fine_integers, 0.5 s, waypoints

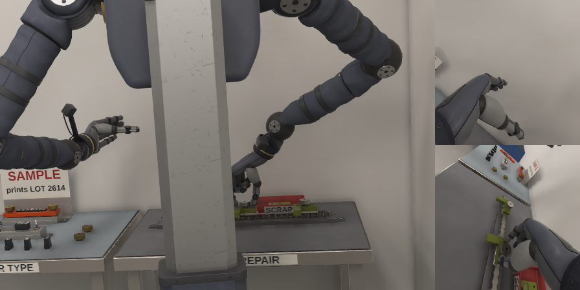R 411 -131 61, 0 0 -100, 41 91 0, 19, tips 15 23 124, 15 71 125, 6 43 74, -10 40 66, -22 40 59. L 457 158 278, 39 -92 6, -91 -40 -11, 96, tips 15 12 123, 21 -106 124, 4 -106 125, -13 -107 122, -28 -104 102. Camera -1419 21 527, 98 -5 -17, -6 -100 -6
41107,-13083,6112,6543,30707,-53,1887,1465,2333,12416,1510,7097,12540,618,4344,7413,-984,4024,6604,-2180,3959,5905,45665,15849,27754,14179,-10542,16171,9600,1501,1195,12310,2112,-10563,12425,396,-10616,12531,-1257,-10692,12153,-2815,-10435,10223

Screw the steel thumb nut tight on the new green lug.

41257,-13219,6175,-3410,31263,-43,1902,1474,2325,12418,1562,7032,12535,606,4382,7383,-984,4024,6610,-2166,3960,5915,45662,15868,27751,14176,-10544,16168,9600,1501,1195,12310,2112,-10563,12425,396,-10616,12531,-1257,-10692,12153,-2815,-10435,10223
